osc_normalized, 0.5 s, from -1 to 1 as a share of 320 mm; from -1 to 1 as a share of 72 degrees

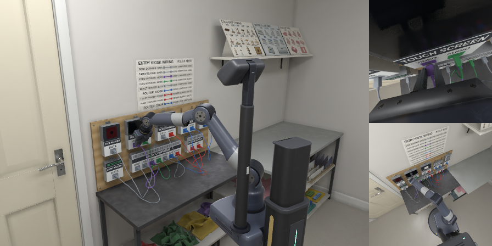R 668 361 259, 57 16 -80, 26 -96 -1, 19. Base. Camera -827 844 820, 85 -46 -27, -48 -88 0

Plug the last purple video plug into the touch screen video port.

[0.035, 0.010, 0.003, 0.000, -0.003, 0.000, 1.00, 0.000, 0.000, 0.000]
